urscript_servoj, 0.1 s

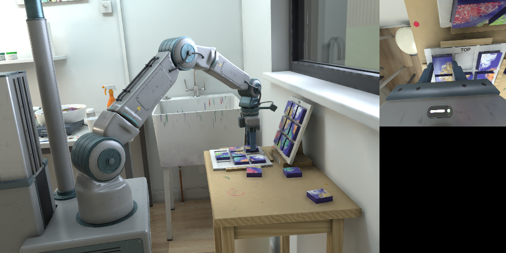R joints -34 45 -2 76 2 59 38, 582 330 31, 0 0 -100, -12 -99 0, 47. Torso joints 434. Camera 202 -848 434, 12 96 -25, 99 -14 -8
servoj([-0.5906, 0.7939, -0.0434, 1.3210, 0.0334, 1.0250, 0.6609])
rq_move(146)
set_torso([0.434])

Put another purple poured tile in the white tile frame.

servoj([-0.5907, 0.7980, -0.0433, 1.3223, 0.0333, 1.0194, 0.6607])
rq_move(157)
